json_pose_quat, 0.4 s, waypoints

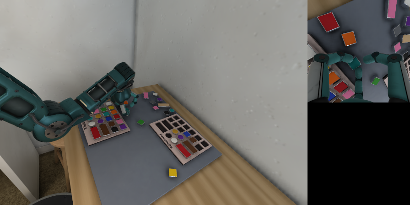R 508 196 21, 38 4 -92, 54 -82 19, 29, tips 0 -24 136, 18 10 135, -20 12 136. Base. Camera 283 -324 476, 47 66 -58, 86 -50 12
{"arm": {"position": [0.508, 0.196, 0.021], "rotation": [0.041, 0.934, 0.298, 0.192], "gripper": 0.029, "thumb": [0.000, -0.024, 0.136], "index": [0.018, 0.010, 0.135], "middle": [-0.020, 0.012, 0.136]}, "base": [0.000, 0.000, 0.000]}

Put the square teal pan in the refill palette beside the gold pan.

{"arm": {"position": [0.508, 0.196, 0.031], "gripper": 0.013, "thumb": [0.000, -0.019, 0.135], "index": [0.016, 0.009, 0.135], "middle": [-0.016, 0.009, 0.135]}}
